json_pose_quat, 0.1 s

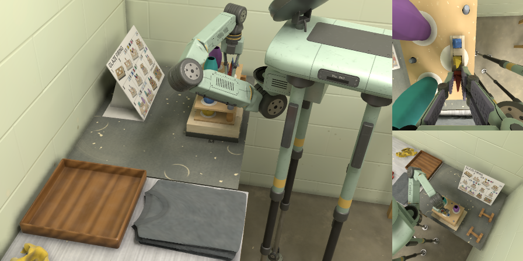R 426 -119 268, 1 -1 -100, -97 -23 0, 15. Base. Camera -119 1433 1158, 33 -74 -59, -91 -42 3
{"arm": {"position": [0.426, -0.119, 0.268], "rotation": [0.002, 0.783, -0.622, 0.005], "gripper": 0.015}, "base": [0.000, 0.000, 0.000]}

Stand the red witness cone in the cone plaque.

{"arm": {"position": [0.427, -0.119, 0.263], "rotation": [0.002, 0.783, -0.622, 0.006], "gripper": 0.010}}
